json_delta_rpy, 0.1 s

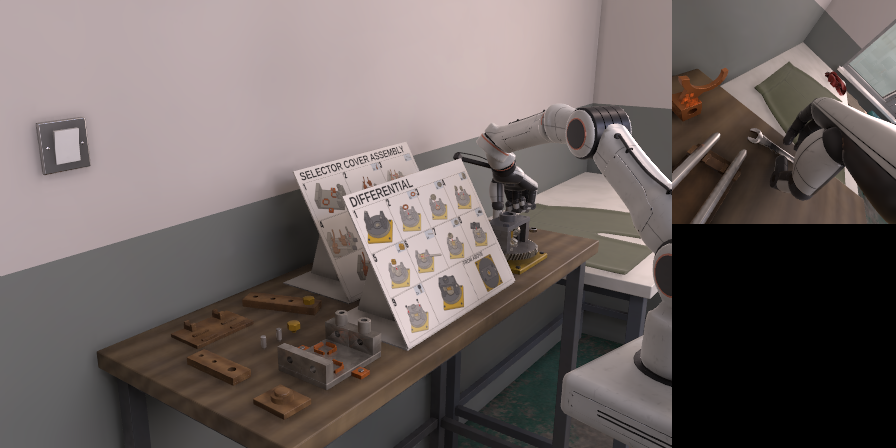R 783 -371 863, -1 0 -100, 32 -95 -1, 12, tips 25 43 155, 25 90 156, 9 62 105, -14 57 94, -30 56 84. Base. Camera -462 1140 1457, 77 -57 -29, -60 -80 -2

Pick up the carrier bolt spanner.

{"arm": {"position": {"x": 0.0, "y": -0.3, "z": -2.4}}}
